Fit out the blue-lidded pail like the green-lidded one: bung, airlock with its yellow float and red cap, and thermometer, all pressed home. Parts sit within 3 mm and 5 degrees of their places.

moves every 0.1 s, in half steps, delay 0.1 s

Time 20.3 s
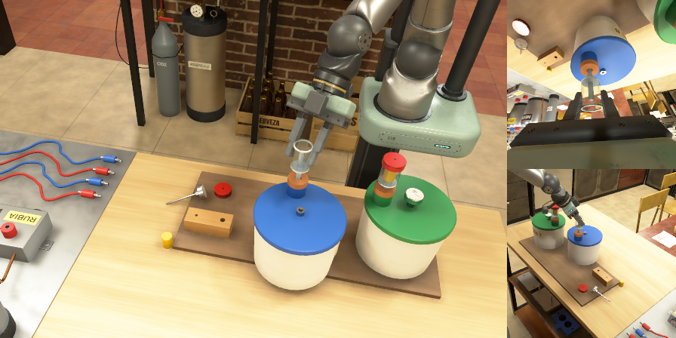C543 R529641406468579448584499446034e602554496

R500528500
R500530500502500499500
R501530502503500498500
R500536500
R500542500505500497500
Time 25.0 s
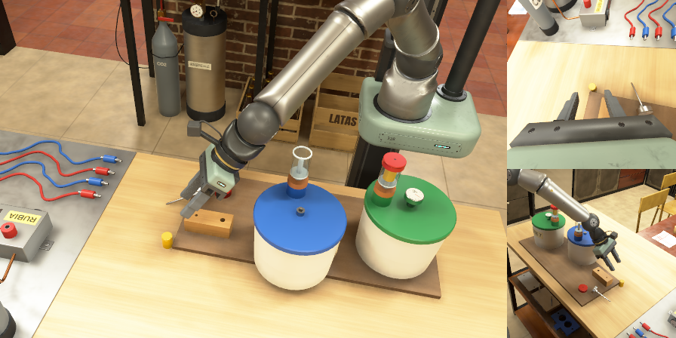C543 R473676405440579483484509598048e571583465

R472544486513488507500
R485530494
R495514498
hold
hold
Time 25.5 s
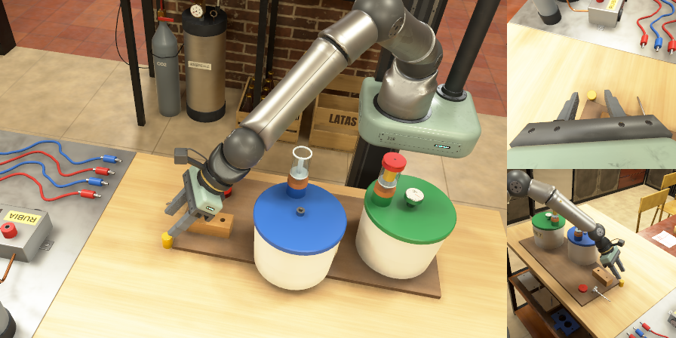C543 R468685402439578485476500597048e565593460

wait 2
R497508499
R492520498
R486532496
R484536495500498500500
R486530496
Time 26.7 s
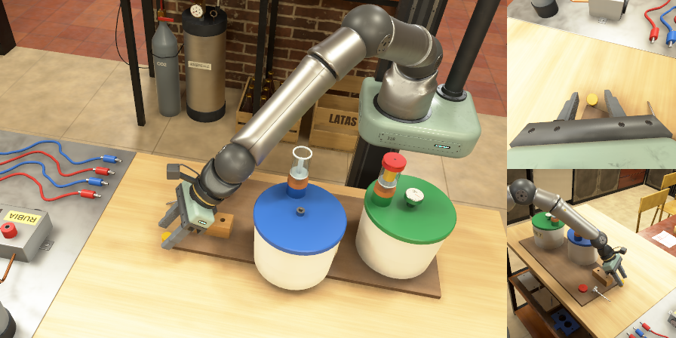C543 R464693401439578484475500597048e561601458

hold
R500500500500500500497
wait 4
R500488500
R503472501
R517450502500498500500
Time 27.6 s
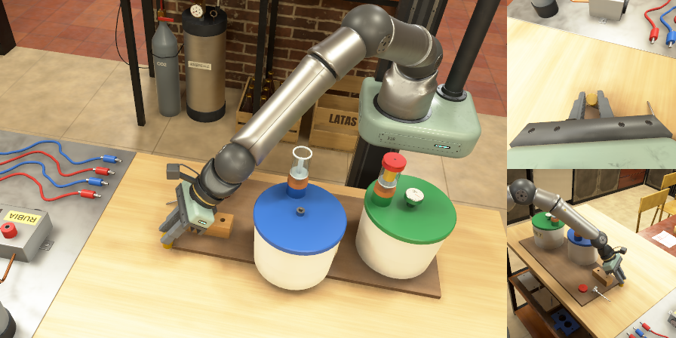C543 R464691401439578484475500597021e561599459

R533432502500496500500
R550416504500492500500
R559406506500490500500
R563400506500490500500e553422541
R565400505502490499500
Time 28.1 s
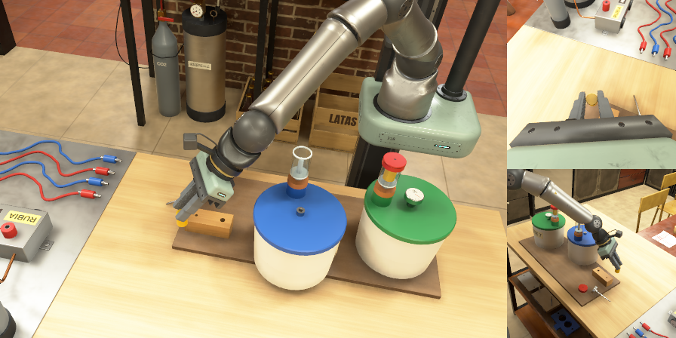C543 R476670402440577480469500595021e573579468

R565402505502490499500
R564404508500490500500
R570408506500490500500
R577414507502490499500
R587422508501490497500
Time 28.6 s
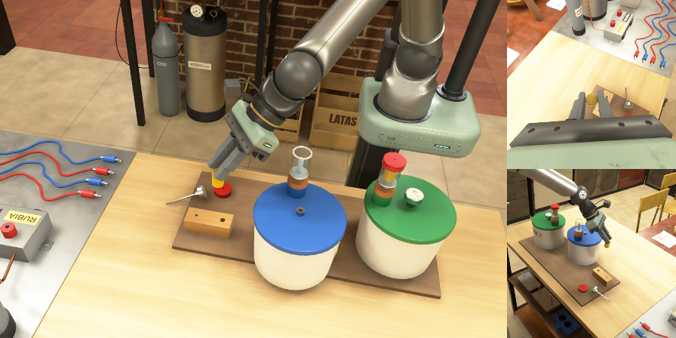C543 R495643404442577474460500591021e587563483

R594430509499490498500
R600440510500490500500
R600450510502490499500
R587466508500492500500
R570482506500494500500
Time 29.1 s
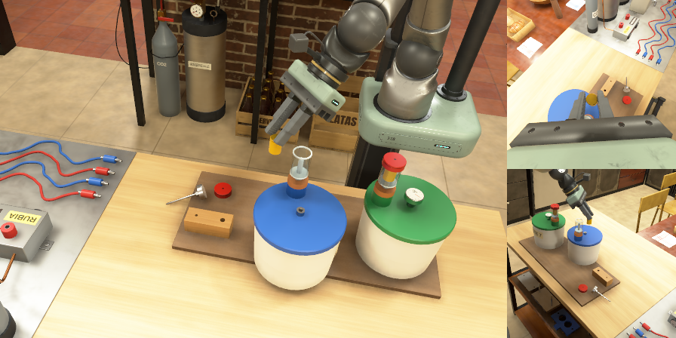C543 R519627407445577469452500587021e600555496

R540504502
R514520501
R503518501
hold
hold
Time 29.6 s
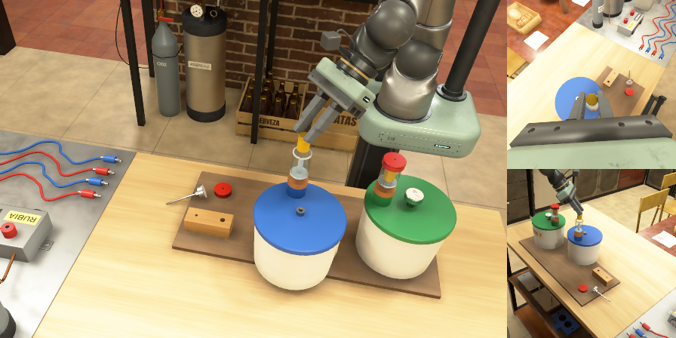C543 R529628408445577468449500586021e605553500

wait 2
R500506500
R500510500
R500512500
R500514500
R500516500
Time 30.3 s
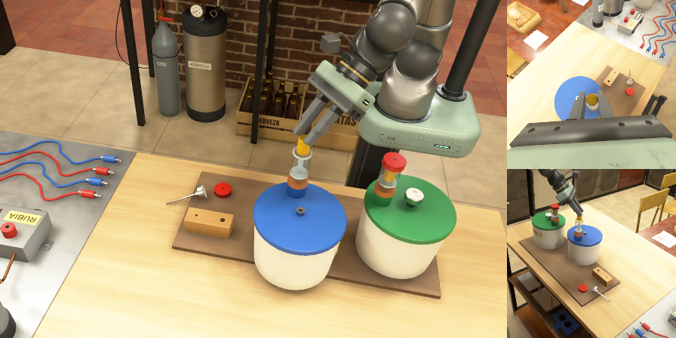C543 R529629408445577468449500586021e604553500

R500518500
R500518500
R500518500
R500514500
R500510500
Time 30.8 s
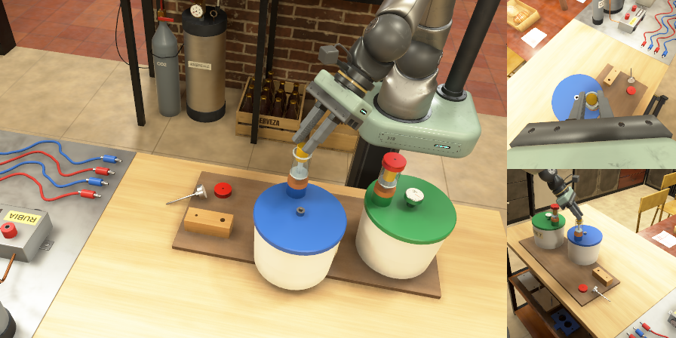C543 R529634408445577468449500586021e604553498

R500506500
hold
hold
hold
R500500500500500500513
hold
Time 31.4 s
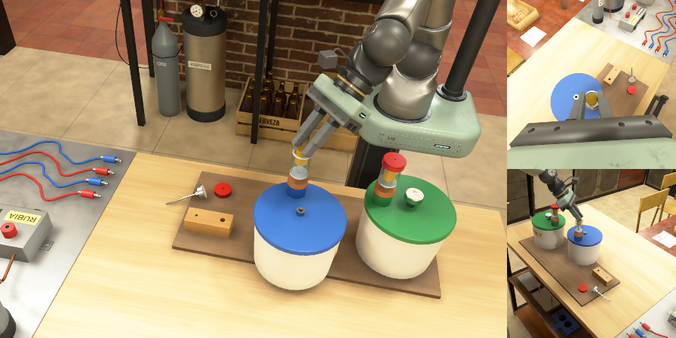C543 R529635408445578468449500586021e603554498

hold
hold
hold
hold
hold
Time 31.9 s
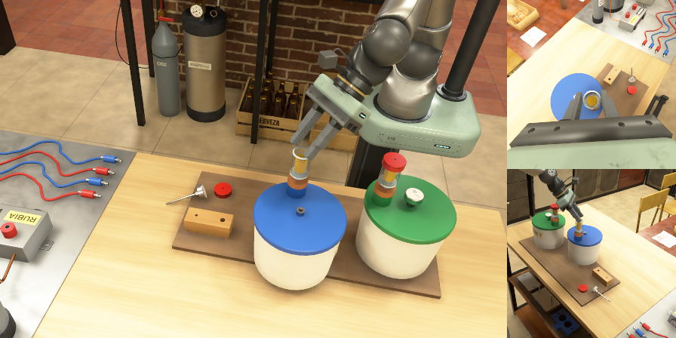C543 R529636408445578468449500586034e603554498

hold
hold
hold
hold
hold
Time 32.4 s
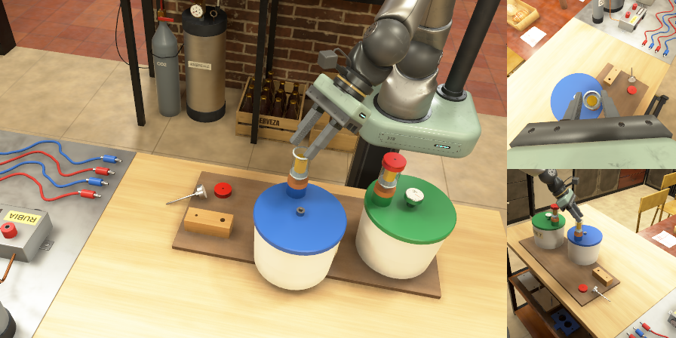C543 R529636408445578468449500586034e603554498

hold
R507490505
R514480513
R518474536500502500500
R513478559501506497500
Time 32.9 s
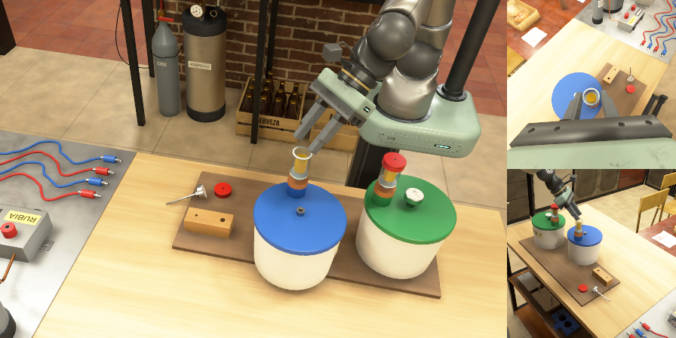C543 R531633410445577468449500586034e605553500

R496500583501512497500
R476532592501516497534
R455562571501518497500
R440582545501518497500
R433594528502518496500
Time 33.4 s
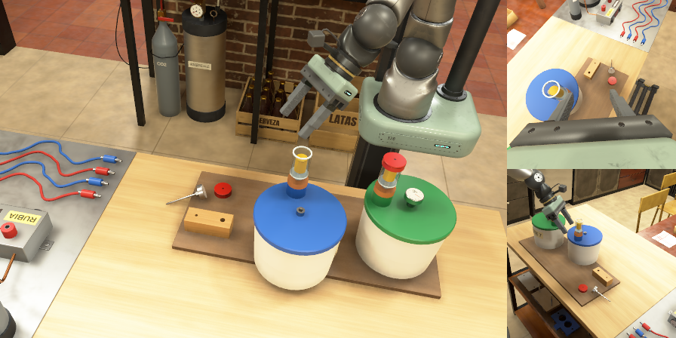C543 R523643431443579477463501593068e606551506

R432594527502516496500
R434592526502516499500
R434592526502516499500
R436592525501516497500
R438590524499516498500
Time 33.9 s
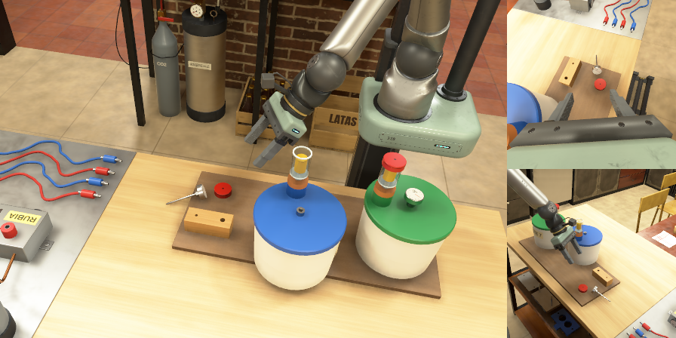C543 R507666437443581486476500597068e594558491

R447584516500512500500
R461574508500506500500
R476552502500502500500
R488532500
R496514500
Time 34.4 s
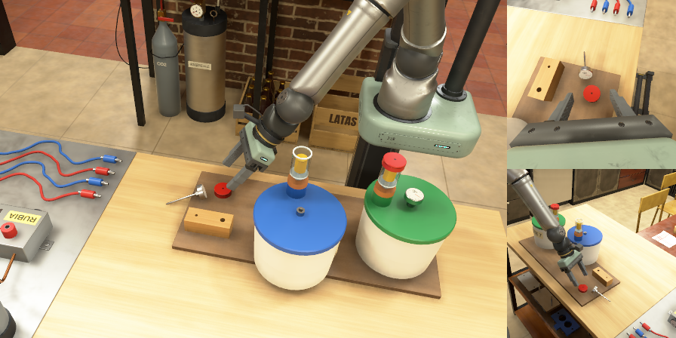C543 R495686441443581490484500599068e584570472

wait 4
R500500500
hold
hold
R497510499
R492520498
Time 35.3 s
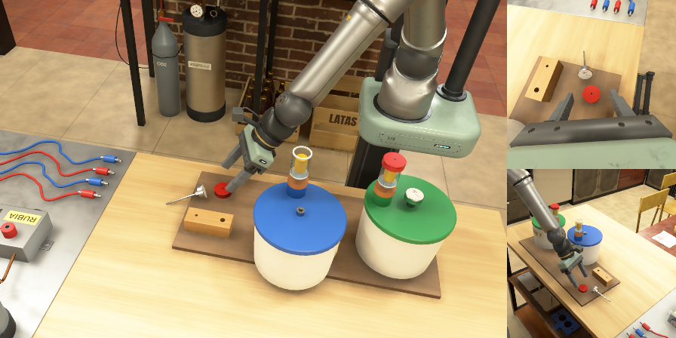C543 R495687441443581490484500599068e584571470

R488532495
R486536496500502500500
R487532498
R490522499
hold
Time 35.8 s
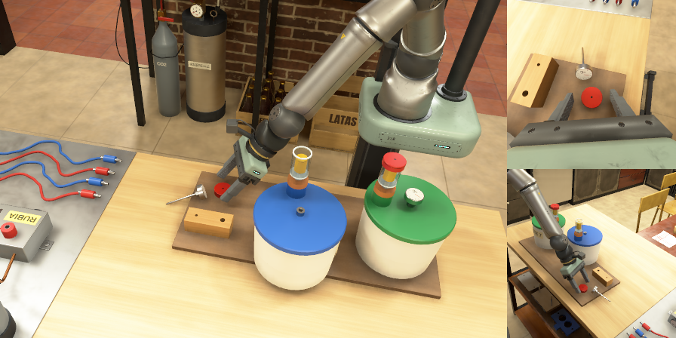C543 R492695440443581491485500599068e582578462

hold
R500500500
R500502500500500500463
hold
hold
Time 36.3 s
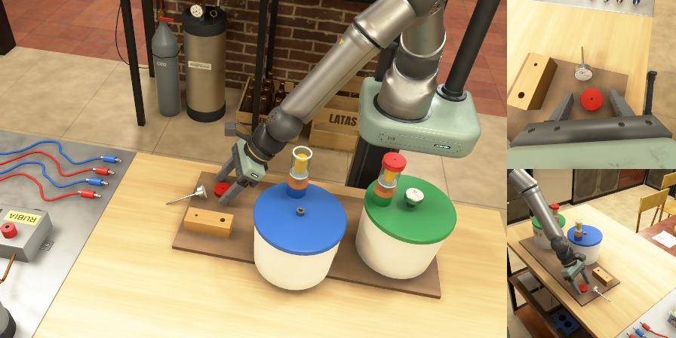C543 R491696440442581491484500599066e582580461

hold
hold
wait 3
R500488500
R502474499
R511454496500496500500
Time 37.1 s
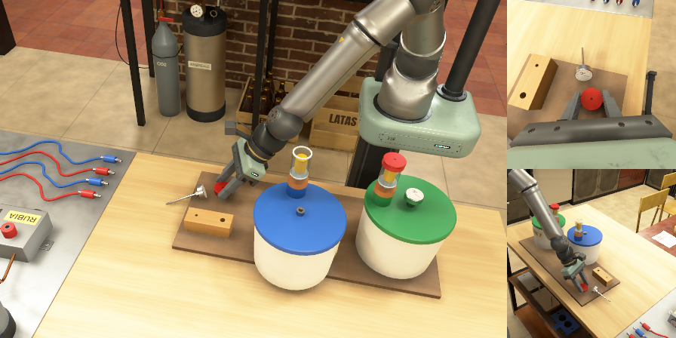C543 R492694440442581491485500599040e582579462

R522438494500494500500
R536418491500490500500
R544408489500488500500
R548402487500488500500
R549402486500486500500
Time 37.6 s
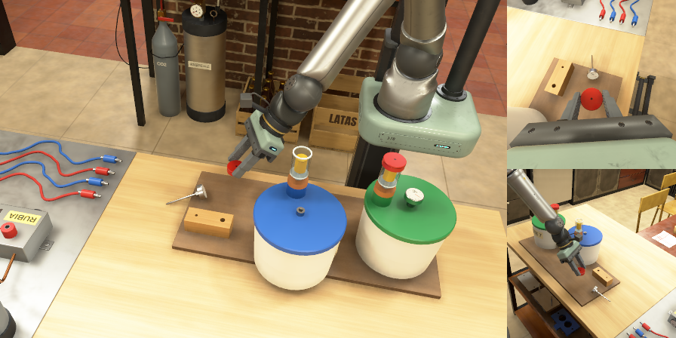C543 R500674437443581486476500597040e585564481

R549402486499486498500
R549402486501486497500
R550402483502486499500
R551406476500486500500
R551414460500486500500
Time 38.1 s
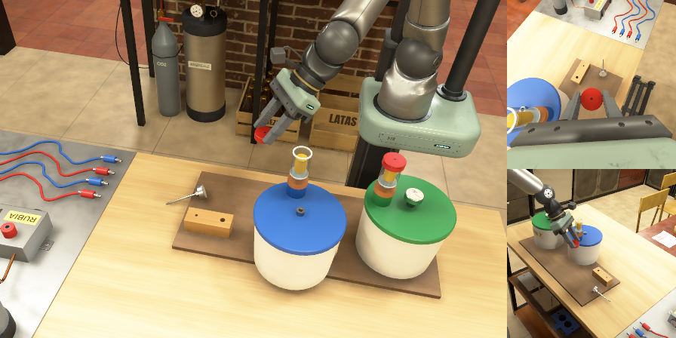C543 R514646433445581479464500593040e598554502

R547426441500486500500
R545446422500486500500
R542464412499486498500
R533486420499490498500
R524502441500492500500
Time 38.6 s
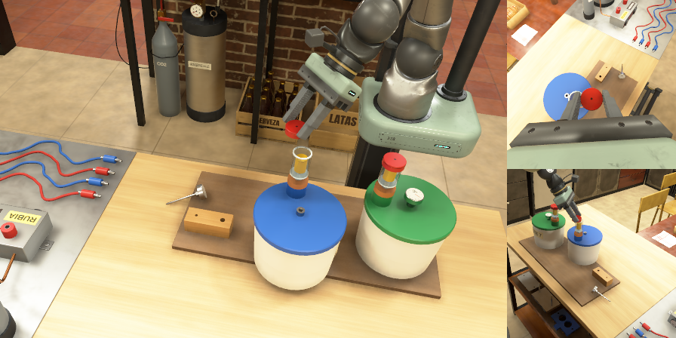C543 R527630414449581472452500588040e603552504

R513516465
R505522488
hold
R500504500
hold
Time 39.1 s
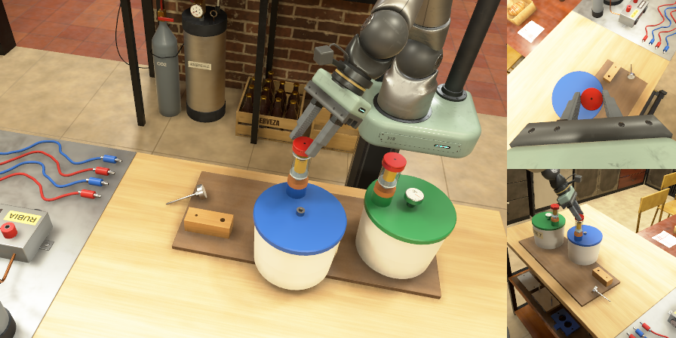C543 R529633408450581471449500586040e600554499

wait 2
R500504500
R497508499
R497512499
R500514500
R500512500
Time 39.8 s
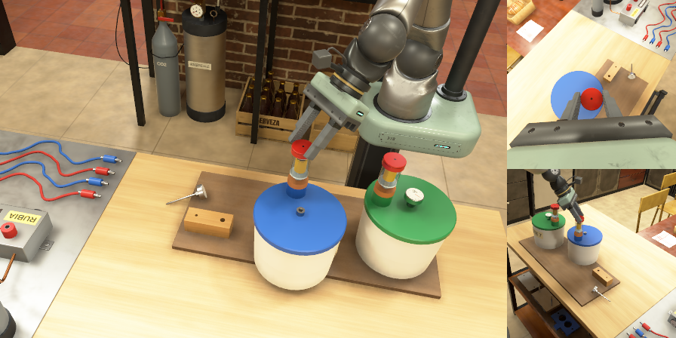C543 R529635408450581471450500586040e600554498

R500510500
hold
hold
hold
R498504501
R500510500
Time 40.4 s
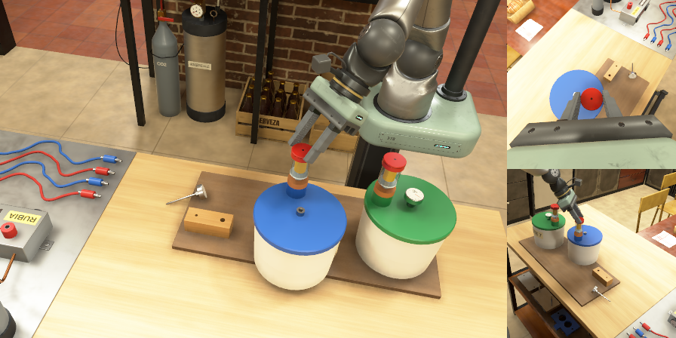C543 R529637408450581471449500586040e599554498

R501518502
R501528502502500496500
R500534500
R500536500
R500536500
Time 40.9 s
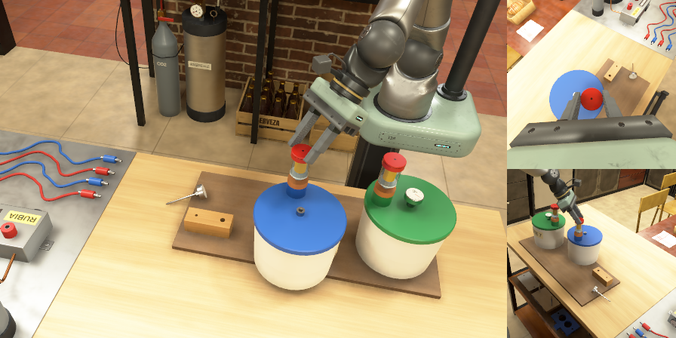C543 R529638408449581470449500586040e599554497

hold
hold
R500526500
R500516500502500496500
R500506500
R500498500502500499500
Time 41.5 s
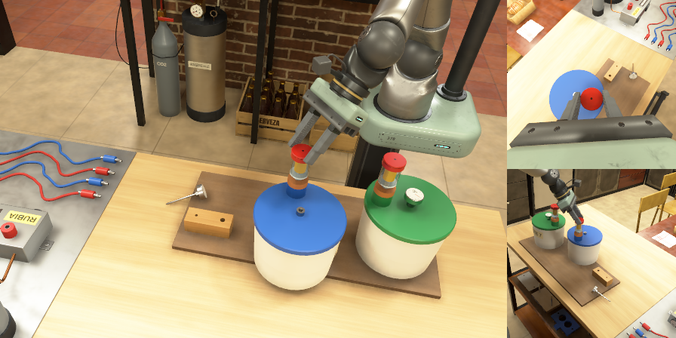C543 R529638408449581470449500586040e599554498

R500496500
hold
hold
R500498500500500500517
R500500500
hold
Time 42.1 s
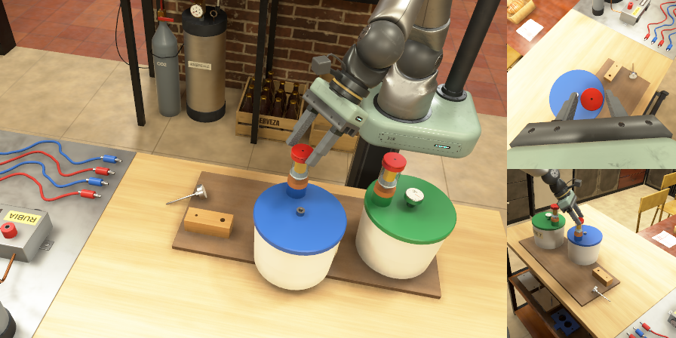C543 R529638408450581470449500586057e599554498

hold
hold
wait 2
R501488502
R501476506
R486464520500504500500
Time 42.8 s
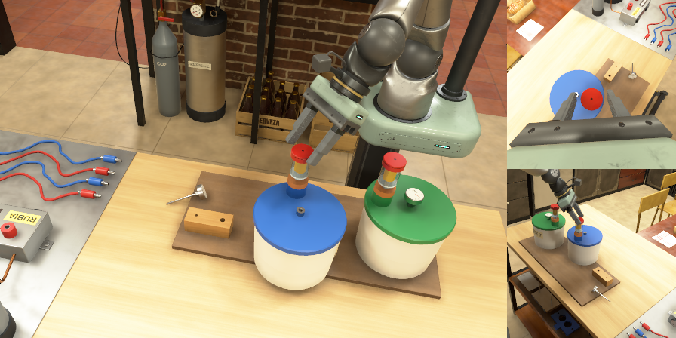C543 R529636408450581470449500586057e599554498

R463462532501508497500
R433474547501510497500
R411494557501514497505
R407526559502516496500
R418556553502516496500
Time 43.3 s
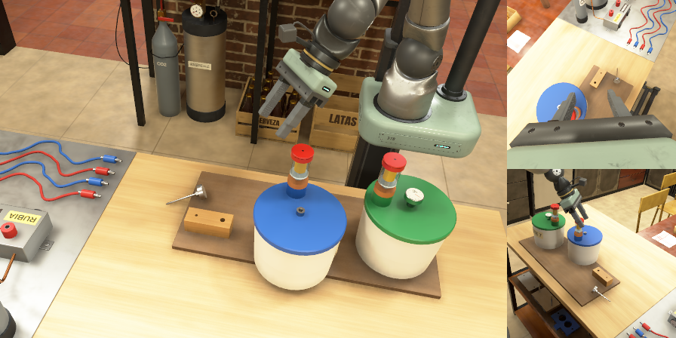C543 R513631420449582476458500591062e598554501

R432584543501516497500
R446600535501516497500
R453604531501516497500
R453602531501516497500
R454604533502514496500
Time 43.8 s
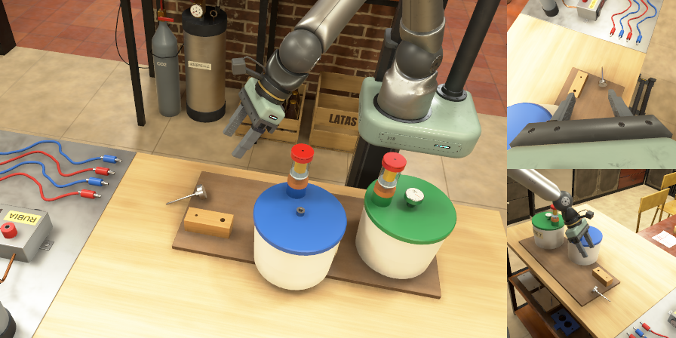C543 R496655431449584485472501596062e585559494

R457602529502514496500
R462592519502510499500
R471580510500504500500e469540453
R481556504e480530465
R489534501e486518480
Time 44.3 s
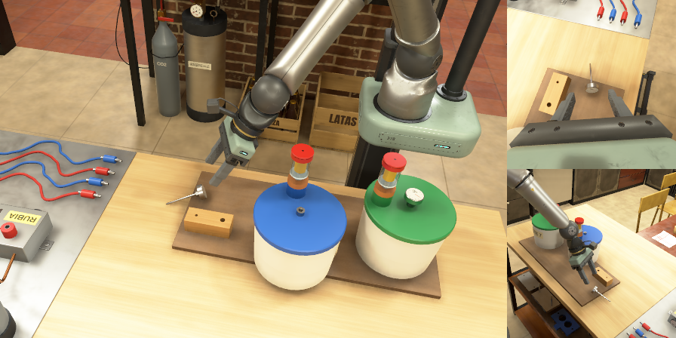C543 R486681436450586490481500598062e573570482

R496516500e494508490
Re498504497
hold
hold
hold
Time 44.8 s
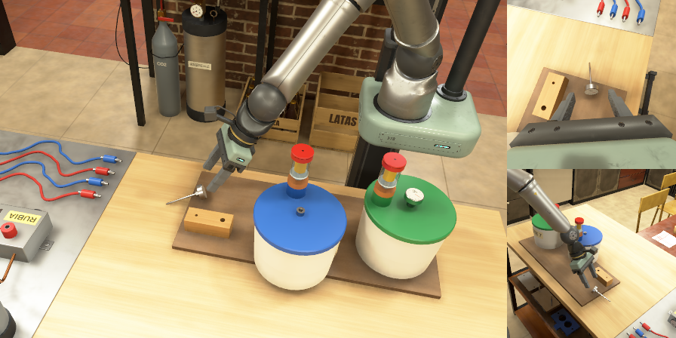C543 R485684436449586490481500598062e571573479

hold
R497506499
R495516498
R492530498
R488538495
R486538496
R487530498
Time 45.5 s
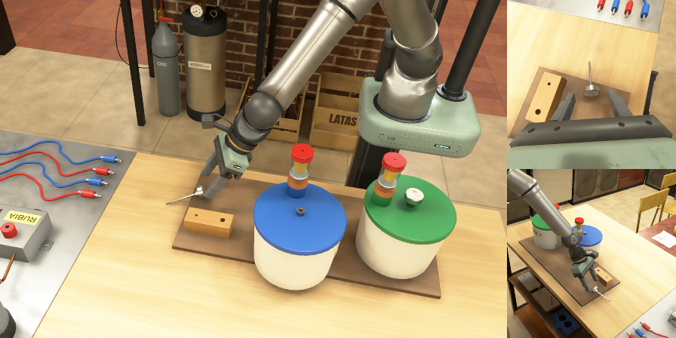C543 R483691435450586490481500598062e567578475

R491522500
R495518498
hold
hold
R500500500500500500463
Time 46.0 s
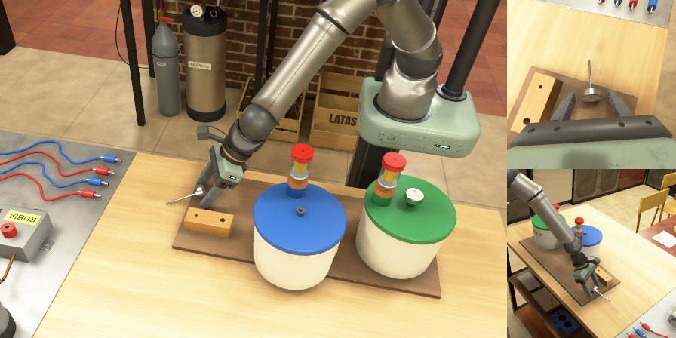C543 R481696435449586490481500598062e565581473

hold
hold
hold
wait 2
R500488500
R500474500500502500500
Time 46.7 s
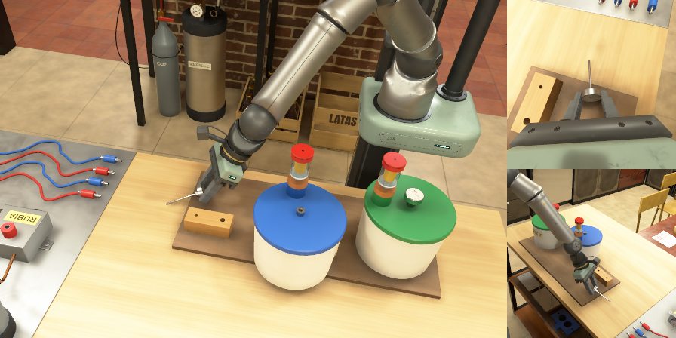C543 R481695435450586490480500598034e566580473

R502458496495514498500
R506448490487530498500
R512438477479552496500
R516432471472570495500
R519430469469580497500
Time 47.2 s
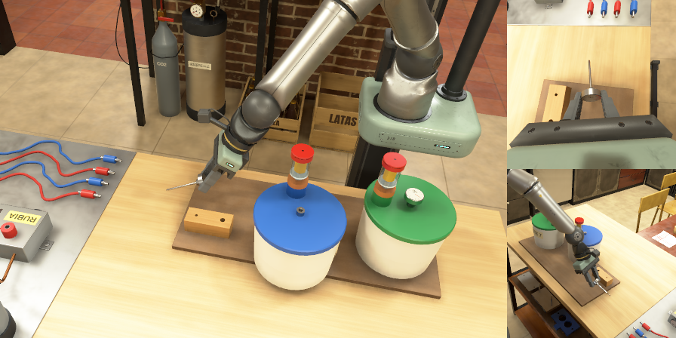C543 R482684433449586494504510599034e571576475

R519428469467582498500
R518428467466584501500
R518428467467584503500
R518428467468582504500
R517428470467582507500
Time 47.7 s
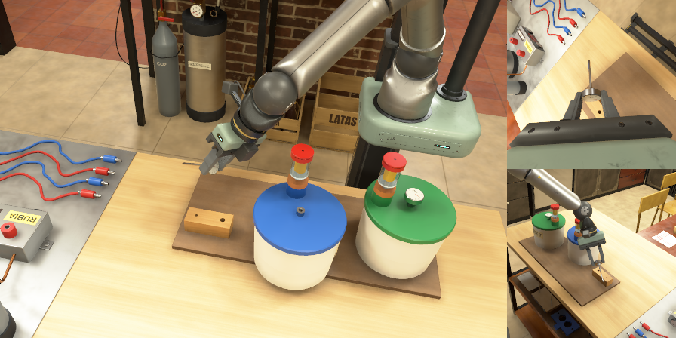C543 R488664424450586506571537560034e583574468

R519428469467584512500
R518428467468584513500
R518430467468582513500
R519432469468582516500
R525438467470582519500
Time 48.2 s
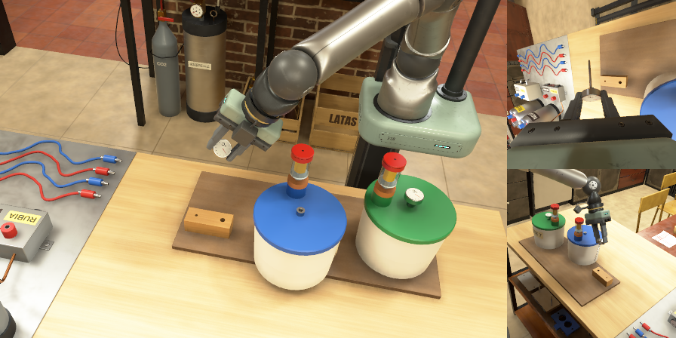C543 R493643415451585519583552480034e591577460

R531446469470582519500
R538458469469582522500
R544468473469582527500
R555480471470580528500
R560490473471580530500
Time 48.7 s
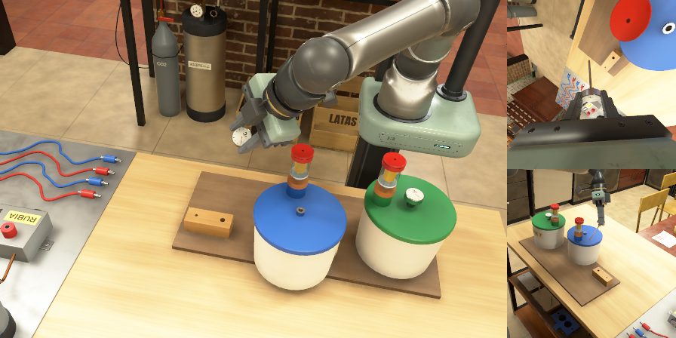C543 R502630406454583531528547417034e595585450

R566500474472580532500
R572510473472578532500e541534467
R573512475473576534500
R571516476476572534500
R555520483480556530500
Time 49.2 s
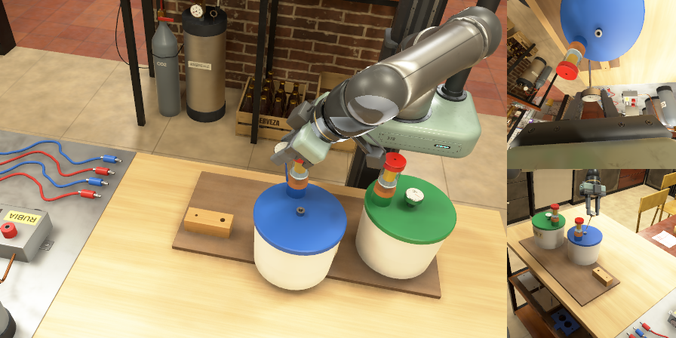C543 R521630399457579543450519415034e605593442

R537526488487538521500
R518526495493520511500
R505526497
R502514499
hold
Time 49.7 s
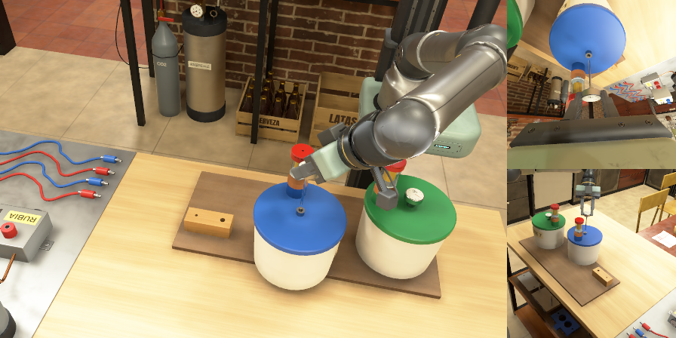C543 R530636396458577548425500434034e611598438

R500500500
hold
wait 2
R500504500
R502508499
R502512499
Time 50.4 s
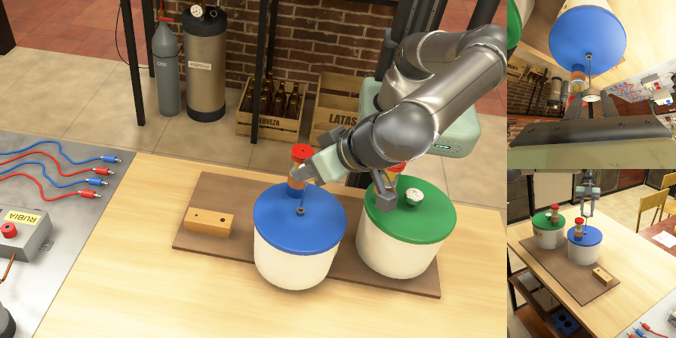C543 R530637396458577548425500434034e611598438

R500512500
R500512500
R500510500
hold
hold
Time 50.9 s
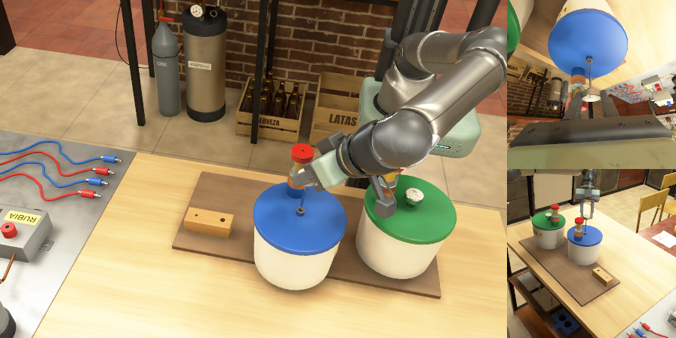C543 R530640396458577548425500434034e612599438

R499512498
R499522498
R500536500
R500548500
R499556498
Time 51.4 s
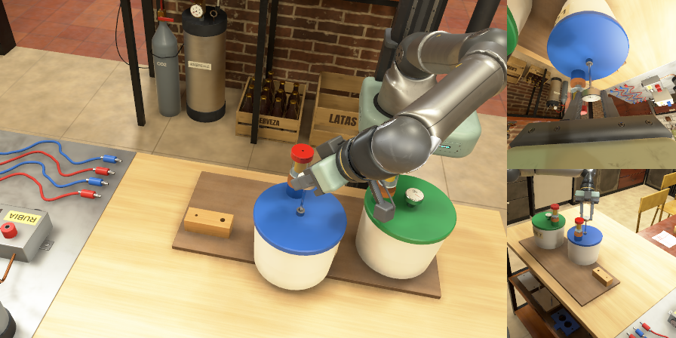C543 R531643396457577548425499434034e613600437

R499558498
R500558500
R500558500
R500554500498500497500
R500550500
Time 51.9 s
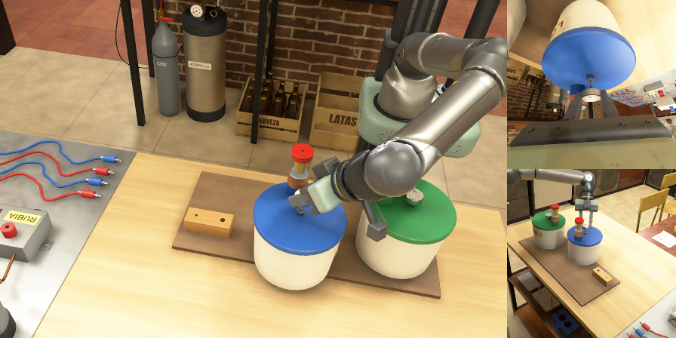C543 R530654396457577548425499434034e615603435

R499542498498500497500
R499536498
R500528500
R500528500498500497500
hold
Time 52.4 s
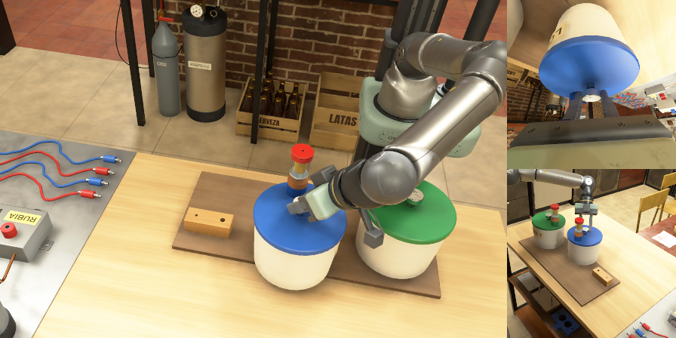C543 R530658396457577547425499434034e615604435

hold
R500514500500500496512
R500504500501500497500
R498498501
hold
R500498500
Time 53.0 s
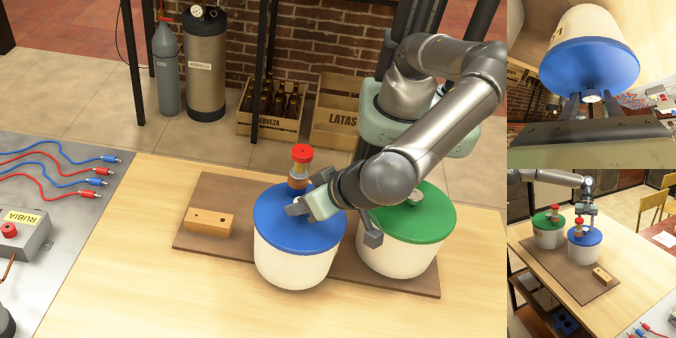C543 R530658396458577548425500434046e615604435

hold
hold
hold
R502488496
R505470493
R511444487
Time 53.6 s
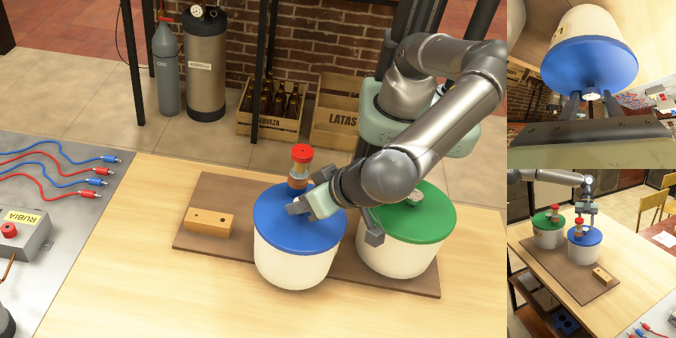C543 R531656395458577548425500434046e615604435

R517424481
R521414477
R521418477
R515440482
R508466491
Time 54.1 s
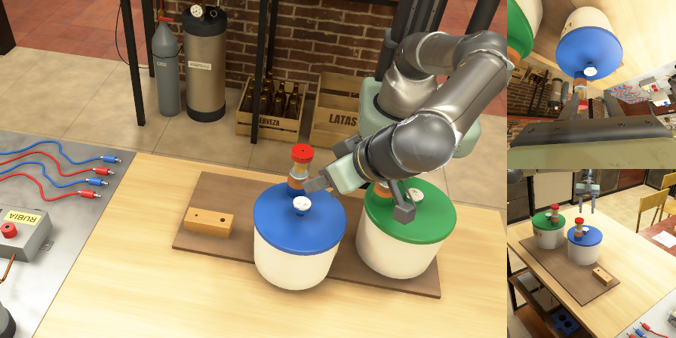C543 R536635389458577547425500434046e610601437

R504486495
hold
hold
R498500501
hold
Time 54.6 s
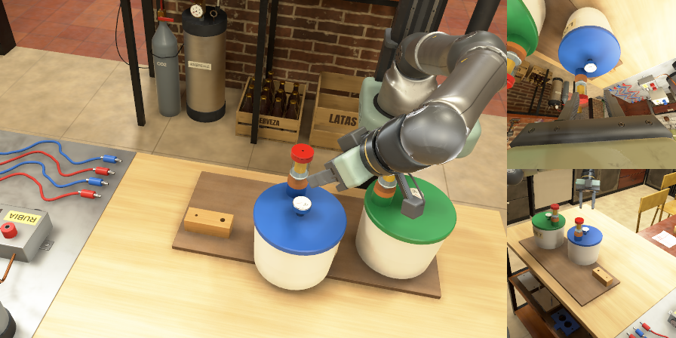C543 R537632389458577548425500434046e608601437

hold
hold
hold
hold
hold
